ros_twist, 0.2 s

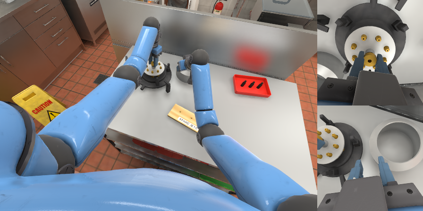R 710 4 1027, 54 27 -80, 44 -90 0, 38. L 732 181 1012, -1 0 -100, 43 90 -1, 29. Base. Camera 96 14 1606, 50 11 -86, 21 -98 0

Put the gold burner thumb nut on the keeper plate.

right_twist: {linear: {x: 0.000, y: 0.000, z: 0.000}, angular: {x: 0.00, y: 0.00, z: 0.00}}
right_gripper: {position: 0.038}
left_twist: {linear: {x: 0.000, y: 0.000, z: 0.000}, angular: {x: 0.00, y: 0.00, z: -1.60}}
left_gripper: {position: 0.020}
cmd_vel: {linear: {x: 0.000, y: 0.000}, angular: {z: 0.00}}
